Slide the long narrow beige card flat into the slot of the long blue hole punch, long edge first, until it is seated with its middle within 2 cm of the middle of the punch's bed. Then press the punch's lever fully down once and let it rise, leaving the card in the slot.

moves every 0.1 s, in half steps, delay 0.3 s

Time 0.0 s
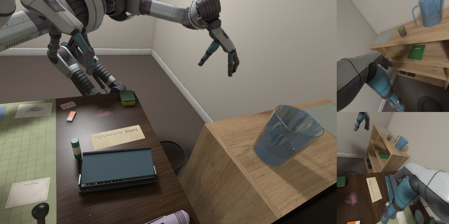C539 R439570383500600500594500466119t521486652i530630654m506630655e331591402 L570584446500600500406500535119t522514652i530370654m506370654e550563567

hold
Rt509505502i500504498m500501500
Rt546532501i502518492m500511498
Rt571569484i504529484m500528494
Rt562599459i506535476m500542485
Rt514606442i506529475m501544475
Rt480577454i504521480m501529479
Rt477538477i502508492m501511490
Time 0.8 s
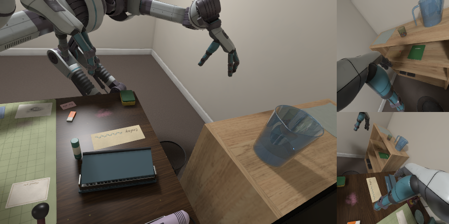C539 R439570383500600500594500466099t582532647i533651643m506651651e331591402 L570584446500600500406500535119t522514652i530370654m506370654e550563567

Rt487511494i501503497m500499501
Rt498494509i502492507m500467521
Rt490486517i503481515m500399517
Rt479478520i502468521m501372467
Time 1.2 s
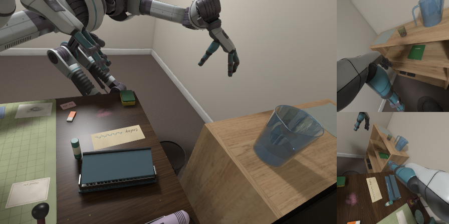C539 R439570383500600500594500466036t580623594i537672626m506686629e331591402 L570584446500600500406500535119t522514652i530370654m506370654e550563567

Rt469479514i501475515m501406433
Rt477488506i500483508
Rt489496499
Rt498497500m500500492
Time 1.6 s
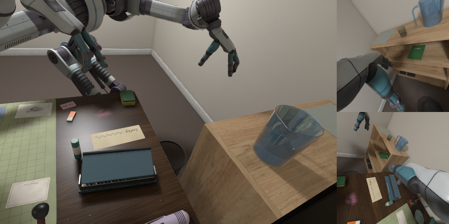C539 R439570383500600500594500466000t567611611i540653642m507584645e331591402 L570584446500600500406500535119t522514652i530370654m506370654e550563567

Rt500496501m500501493
R496508498
R488522495500502498500
R479548488498506498500
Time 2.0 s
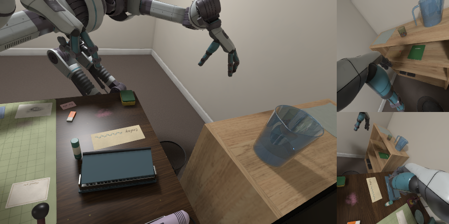C539 R439570383500600500594500466000t545600615i540636649m507549585e331591402 L570584446500600500406500535119t522514652i530370654m506370654e550563567

R467578483498510496500
R465598483498510496500
R469606485496510496500e445566580
R475608490497510494500
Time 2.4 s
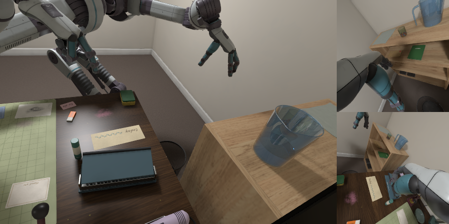C539 R437576382500600500593499464000t545596617i540636649m507550580e327595405 L570584446500600500406500535119t522514652i530370654m506370654e550563567

R478608494497510494500
R482610495496510496500
R484612495496510496500
R488612497497512494500
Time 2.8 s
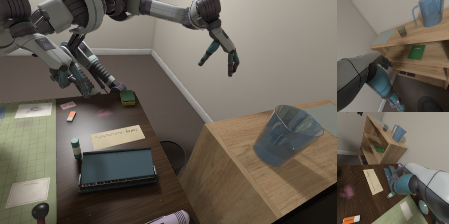C539 R430598379504600498590495457000t545596617i540636649m507550580e317610422 L570584446500600500406500535119t522514652i530370654m506370654e550563567

R492610501497512494500
R494608501497510494500
R496608502497510494500
R498588504496508496500
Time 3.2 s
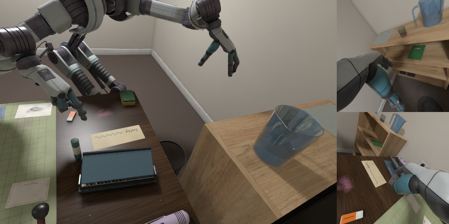C539 R427623378507600496586491450000t545596617i540636649m507550580e310622439 L570584446500600500406500535119t522514652i530370654m506370654e550563567

R502558504496506498500
R502536500
R500526500
R500520500
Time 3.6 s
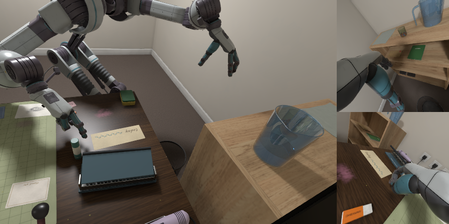C539 R426646378511599493581487443000t545596617i540636649m507550580e309633456 L570584446500600500406500535119t522514652i530370654m506370654e550563567

R498514500
hold
R500504500
hold
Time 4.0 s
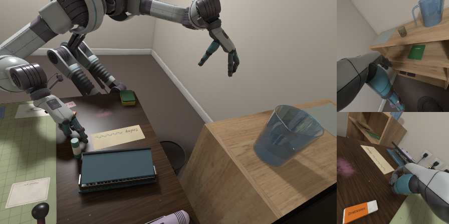C539 R426651378511599492581486443000t545596617i540636649m507550580e309634458 L570584446500600500406500535119t522514652i530370654m506370654e550563567

hold
R502502500
R510504505
R523506510
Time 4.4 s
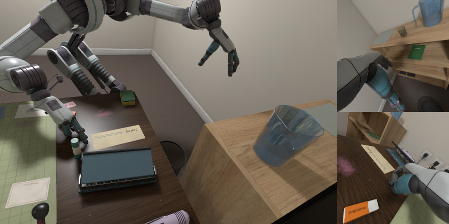C539 R426652378512599492581486443000t545596617i540636649m507550580e309635459 L570584446500600500406500535119t522514652i530370654m506370654e550563567

R546506522i501499501
R568504532
R579504535
R583504535
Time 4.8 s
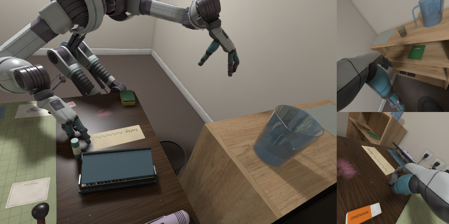C539 R431652381512599491580485443000t545596617i539637649m507550580e311636457 L570583446500600500406500535119t522514652i530370654m506370654e550563567

R583504537i502497501
R579504537
R562504529i502496501
R541504517
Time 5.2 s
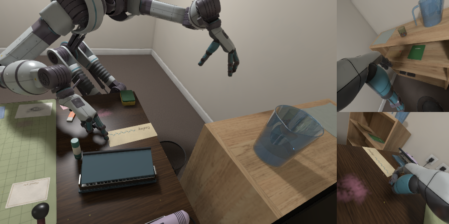C539 R448652389512599491580485442000t545596617i539638649m507550580e320641447 L570584446500600500406500535119t522514652i530370654m506370654e550563567

R519500508i501497501
R504496502
R494484498
R488470495
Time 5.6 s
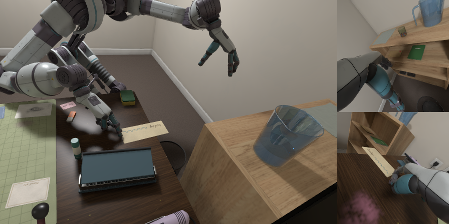C539 R457652393512599491580485443000t545596617i540636649m507550580e326642442 L570584446500600500406500535119t522514652i530370654m506370654e550563567

R490464497i500501500
R494468498i499502500
R498480498i499502499
hold
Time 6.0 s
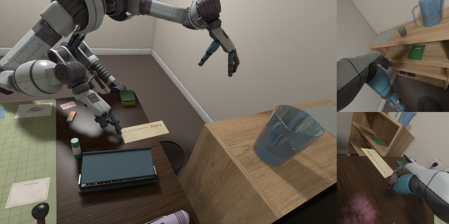C539 R456648392511599492581486443000t545596617i541634650m507550580e326641440 L570584446500600500406500535119t522514652i530370654m506370654e550563567

hold
hold
hold
Rt499492509i498499501m500499505
Rt496468527i495497502m500500528
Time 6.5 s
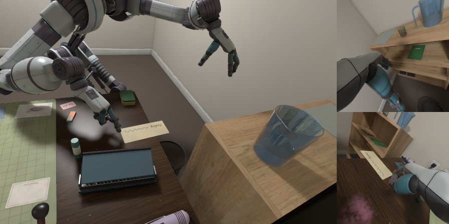C539 R455644392511599492581486443000t545596617i540636649m507550580e326639438 L570584446500600500406500535119t522514652i530370654m506370654e550563567

Rt488426538i492494504m499532564
Rt482414527i492492504m498571566
Rt483427509i495496502m499569542
Rt487455496m499544511
Rm500522500
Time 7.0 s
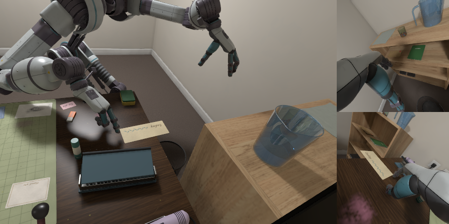C539 R455644392511599492581486443030t538548652i534633652m507561630e326639438 L570584446500600500406500535119t522514652i530370654m506370654e550563567

hold
hold
R504492494t500502501i500495502m500498500
R511480485498498502500t500506501i500492501m500493500
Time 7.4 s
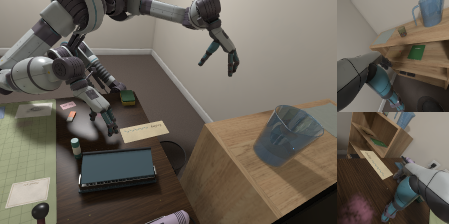C539 R455644392511599492581486443119t522488652i530630653m506626655e326639438 L570584446500600500406500535119t522514652i530370654m506370654e550563567

R528466474491486513500t500509501i500489501m500490500
R545456468482474525500t500511501i500492500m500489500e546426383
R554456472477468532500t500510500i500495498m500489500e560418377
R558460483475466534500t500507500i500495499m500489500e564404381
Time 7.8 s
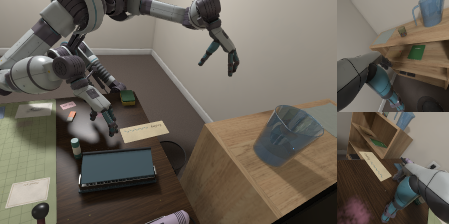C539 R457641390509599491582487445113t522490653i530622656m506624655e328638435 L570584446500600500406500535119t522514652i530370654m506370654e550563567

R559466491475466532500i500493499m500489500
R556472499480468528500t500501498i500491500m500489500
R554478502482472527500t500505500i500490500m500489500
R550482506482476523500t500508500i500489500m500489500
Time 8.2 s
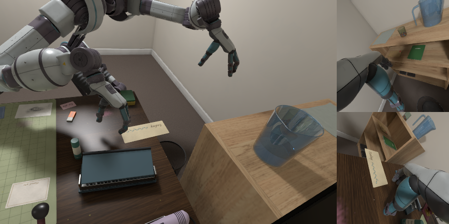C539 R468632384490596473595501468089t522503654i530614655m506610655e339620409 L570584446500600500406500535119t522514652i530370654m506370654e550563567

R541488509486478519500t500510500i500489500m500489500
R535490511489480515500t500511500i500489500m500489500
R531492509489482515500t500511500i500489500m500489500
R531492509489484515500t500511500i500489500m500495500
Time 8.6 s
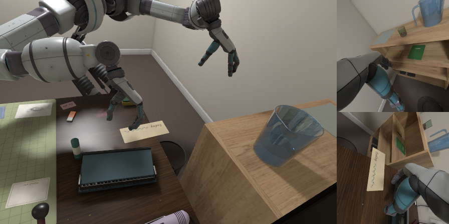C539 R479628384479587456598517486070t522508653i530600655m506596655e352592390 L570584446500600500406500535119t522514652i530370654m506370654e550563567

R535492513489482517500t500511500i500495500m500496500e570350482
R539494519486480519500t500511500i500495500e585374491
R540496521486478519500t499500500i500498500e587408495
R540494521486476521500t500509498i500490498m500495498e586432499
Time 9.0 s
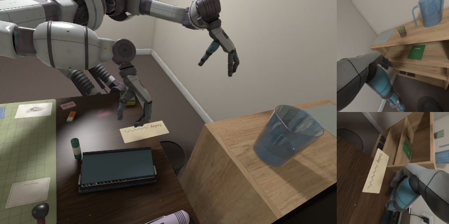C539 R485626385474579445596529496044t522522653i530587655m506585655e365560382 L570584446500600500406500535119t522514652i530370654m506370654e550563567

R546496528482472527500t500502500i500499500m500499500e606440503
R553500539477468532500t500505500m500501500e622456504
R558502551475464534500t500504500i500499500m499500500e637454515
R558506555473462536500t501515497i500491498m500496499e644442528
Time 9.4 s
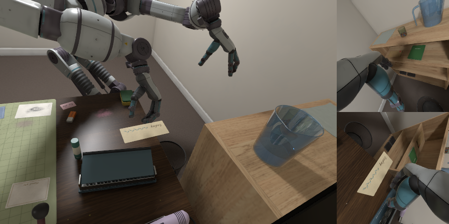C539 R495624390473565429588547510029t522531653i530579654m506581654e391534381 L570584446500600500406500535119t522514652i530370654m506370654e550563567

R553508561473460538500t500501500i500501500m500501500e653440545
R547514566473460540500e652448555
R541518568470458542500t499493502m500503501e640480552
R536524569470458542500e621528536
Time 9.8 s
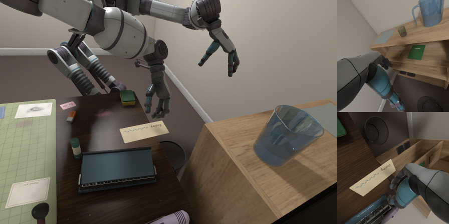C539 R506624399480545413570569519019t522539652i530576653m506580654e414526385 L570584446500600500406500535119t522514652i530370654m506370654e550563567

R528530569471460540500e604560525
R520536568471460540500e595574522
R511542565470458542500e583586521
R501550560470458542500e571596518 Le500500500
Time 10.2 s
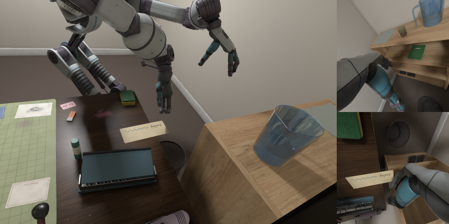C539 R516628416502518402534592517030t521533654i530583654m506583655e450526397 L570584446500600500406500535119t522514652i530370654m506370654e550563567

R490562543475468532500e555594517
R482570523485482517500e539566513
R476568500494492505500e518550505
R476556480
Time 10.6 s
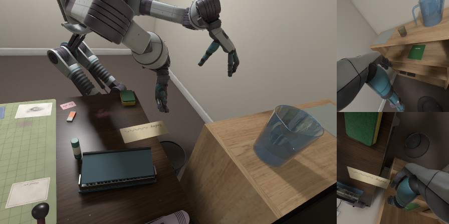C539 R518638429528502404503600503030t521533654i530583654m506583655e465545401 L570583446500600500406500535119t522514652i530370654m506370654e550563567

R480536472
R484520477
R491508487
hold
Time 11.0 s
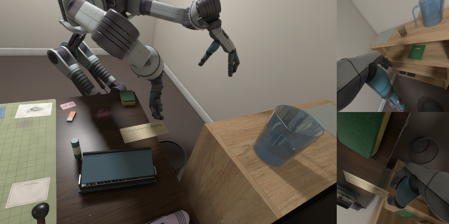C539 R514650427532499405500600500030t521533654i530583654m506583655e467552401 L570584446500600500406500535119t522514652i530370654m506370654e550563567

R500500498
hold
hold
R497502486t500506500i500497500m500496500
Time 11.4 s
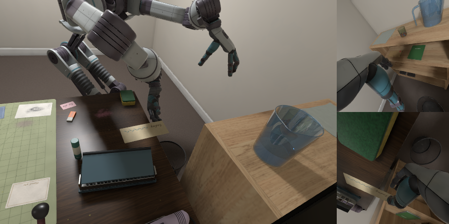C539 R512652424532500405500600500030t521533654i530583654m506583655e465553399 L570584446500600500406500535119t522514652i530370654m506370654e550563567

R499504470t500507500i500496500m500495500
R498502456t500507500i500496500m500495500
R500502452t500506500i500496500m500495500
R501502462t500505500i500496500m500495500
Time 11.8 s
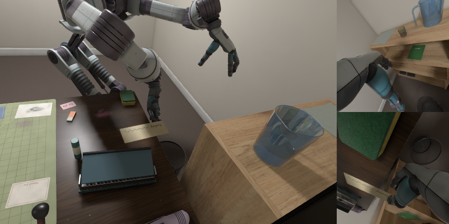C539 R512652422531500405500600500026t521536654i530581654m506581655e464553399 L570584446500600500406500535119t522514652i530370654m506370654e550563567

R502502476t500505500i500496500m500495500
R503500488t500505500i500496500m500494500
Rt500505500i500496500m500494500
Rt500506500i500495500m500494500
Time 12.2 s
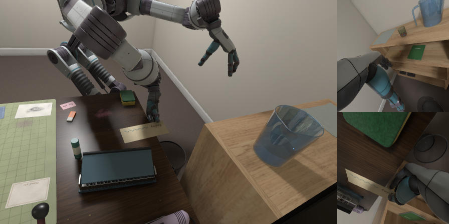C539 R512653413532500405500600500012t521543654i530576654m506575655e458551395 L570584446500600500406500535119t522514652i530370654m506370654e550563567

Ri500495500m500494499
Rt500501499i500495500
R500500500i500495500m500499499
Rt500504499i500499500m500499500
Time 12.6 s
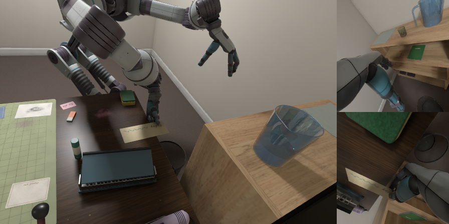C539 R513652412532500405500600500000t521549654i530570655m506568655e457550395 L570584446500600500406500535119t522514652i530370654m506370654e550563567

Rt500509498i500498499m500498499 L500500500
Rt501513497i500497498m500496499
Rt501513496i500494497m501495497
hold
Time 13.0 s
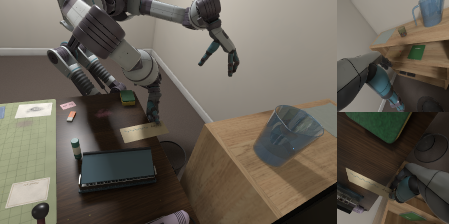C539 R513652412532500405500600500000t521549654i530567655m506567655e457550395 L570584446500600500406500535119t522514652i530370654m506370654e550563567

hold
R500498502i499495498
R500492502m500494498
R502478500e487492493
R500460498502500500500
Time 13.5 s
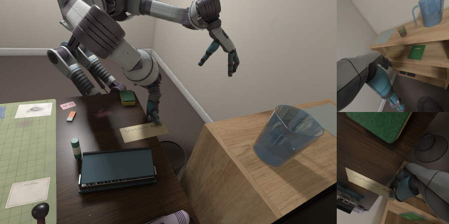C539 R513652412532500405500600500000t521551653i530567654m506568655e457550395 L570584446500600500406500535119t522514652i530370654m506370654e550563567

R491436487508504503500
R480420474516506505500
R466428453521508508500e381456458
R451446432525510510500e359476456
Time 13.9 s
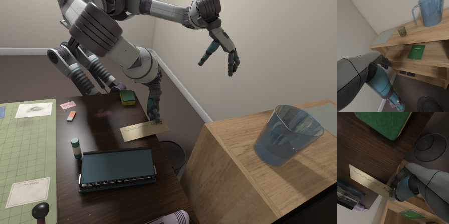C539 R512646412531502405500600502000t521551653i530568654m506566655e451545392 L570584446500600500406500535119t522514652i530370654m506370654e550563567

R447468417527512510500e353496460
R449480413525512508500e358510468
R453494410525512508500e371522477
R459502410525510508500
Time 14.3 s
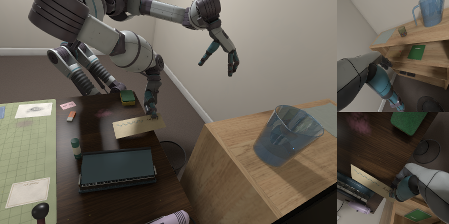C539 R506634403526517405495599516000t521551653i530568654m506566655e430539385 L570584446500600500406500535119t522514652i530370654m506370654e550564567

R473510415523510508500
R486516427519508508500
R496516450514506505500
R500514470508504503500
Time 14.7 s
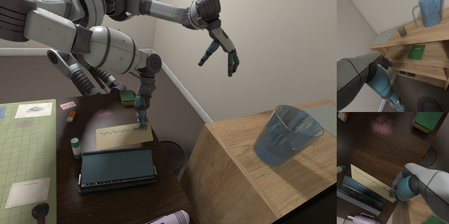C539 R495632384517537409491593536000t521551653i530568654m506566655e402543380 L570584446500600500406500535119t522514652i530370654m506370654e550563567

hold
hold
R500500500
hold
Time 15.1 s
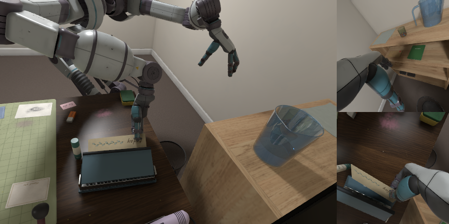C539 R493636372510548413489587547000t521551653i530568654m506566655e396545379 L570584446500600500406500535119t522514652i530370654m506370654e550563567

hold
hold
R500508496500498504500
R503518490499496510500
R506524480499494512500
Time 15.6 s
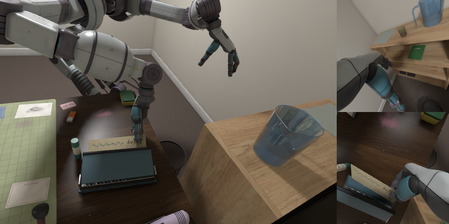C539 R493636372510548413489588547000t521551653i530568654m506566655e396545379 L570584446500600500406500535119t522514652i530370654m506370654e550563567

R508522475501494510500
R506514472501496506500e508508499
R506504472e500508498
R506500474
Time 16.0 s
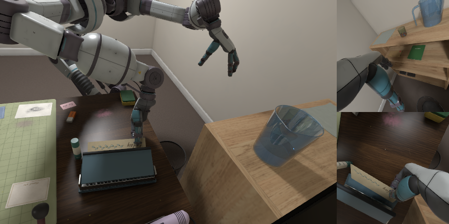C539 R494640369510548413483587546000t521551653i530568654m506566655e400544379 L570584446500600500406500535119t522514652i530370654m506370654e550563567

R505500482
R503500490
hold
hold
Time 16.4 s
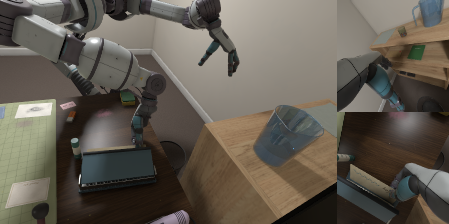C539 R496641363510549413480586546000t521551653i530568654m506566655e401545379 L570583446500600500406500535119t522514652i530370654m506370654e550563567

hold
R500498500t500505499i500497499m500498499
R500496500t501500500i500499500m500499500
R500496502t500499500i500501500m500501500
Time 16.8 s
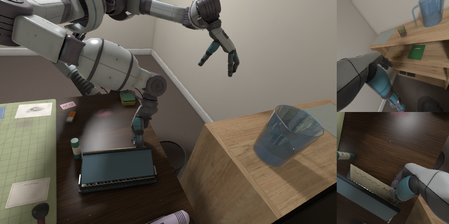C539 R496641362510549413480586546000t521551653i530568654m506566655e401545379 L570584446500600500406500535119t522514652i530370654m506370654e550563567

R500494504
R498492506t500500499i500501500m500501500
R497494510t500499500i500501500m500502500
R497498516t500495500i500505500m500505500
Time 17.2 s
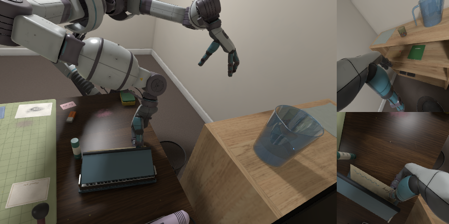C539 R496641362510549413480586546000t522549654i530569655m506567655e401545379 L570584446500600500406500535119t522514652i530370654m506370654e550563567

R496500520t500490500i500509500m500508500
R494500526m500507499
R492500527i500504500
R492496521t500498500i500500501
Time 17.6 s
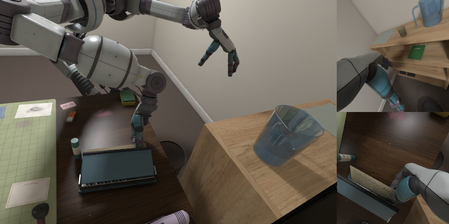C539 R495640365510549413480586546002t522548654i530571654m506570655e401545379 L570584446500600500406500535119t522514652i530370654m506370654e550563567

R495492514i500498500
R493486515500508496500
R490480523503522486500
R486478525506544472500
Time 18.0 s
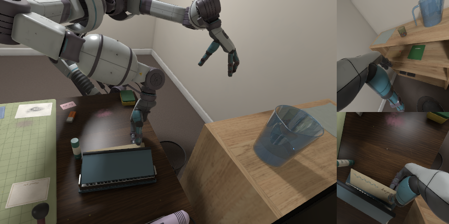C539 R494639370510549413480586546018t522539653i530578655m506577654e400544379 L570584446500600500406500535119t522514652i530370654m506370654e550563567

R482480523507562460500e456520498
R478484518508570454500e448528500
R477484516510572455500e438532501
R475486514510572453500
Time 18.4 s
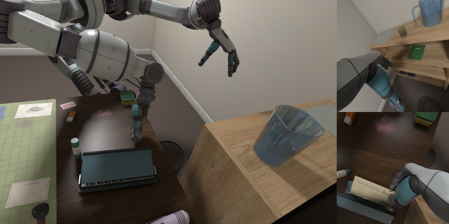C539 R491635374500550414498586550017t522539653i530577654m506577654e396545379 L570584446500600500406500535119t522514652i530370654m506370654e550563567

R471490514508572452500
R469492511508572454500
R467496509508572454500
R465500507508572452500
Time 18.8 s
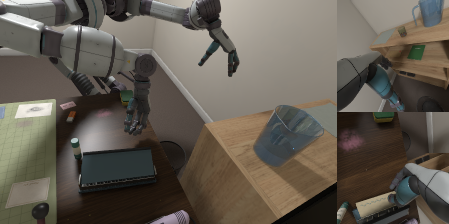C539 R484632379472562427558572538017t522539653i530577654m506577654e379554379 L570584446500600500406500535119t522514652i530370654m506370654e550564567

R465502507508570452500
R463504505508570454500e422552524
R461508505508572454500
R462514503508572454500
